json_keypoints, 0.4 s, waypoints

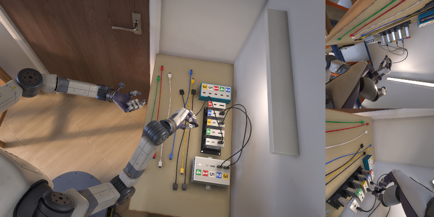R 606 -439 1014, 31 -72 -62, 92 39 0, 3, tips 12 37 124, 23 53 126, 5 56 125, -10 43 56, -22 42 51. L 599 -186 1011, 28 -57 77, 32 81 49, 11, tips 15 -29 124, 15 -65 125, 6 -44 74, -10 -40 66, -21 -39 59. Base. Camera 207 -480 2000, 37 17 -91, 50 -86 4
{"right": {"points": [568.5, -352.6, 1087.8, 595.4, -443.9, 1013.8, 616.4, -434.8, 1013.8], "thumb": [11.7, 37.0, 124.0], "index": [23.2, 53.3, 126.4], "middle": [5.3, 56.5, 125.0], "ring": [-10.1, 43.3, 55.8], "little": [-22.0, 41.9, 50.6]}, "left": {"points": [565.4, -117.0, 918.8, 603.7, -173.1, 1018.9, 593.9, -198.0, 1004.0], "thumb": [15.3, -28.5, 124.3], "index": [15.0, -64.9, 125.0], "middle": [5.9, -43.5, 74.3], "ring": [-9.9, -40.3, 65.7], "little": [-21.1, -39.4, 59.2]}, "base": [0.0, 0.0, 0.000]}

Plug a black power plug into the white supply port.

{"right": {"points": [577.8, -435.8, 1078.2, 559.8, -513.9, 988.3, 578.7, -509.8, 983.2], "thumb": [18.3, 63.9, 112.1], "index": [19.8, 37.3, 119.7], "middle": [5.0, 43.7, 118.8], "ring": [-9.8, 43.6, 55.4], "little": [-21.6, 41.9, 50.6]}, "left": {"points": [560.0, -104.7, 903.3, 598.3, -160.9, 1003.3, 588.6, -185.7, 988.5], "thumb": [15.5, -28.7, 124.2], "index": [14.7, -65.0, 124.7], "middle": [5.7, -43.7, 74.6], "ring": [-10.0, -40.0, 65.1], "little": [-21.6, -39.5, 58.5]}, "base": [0.0, 0.1, 0.000]}
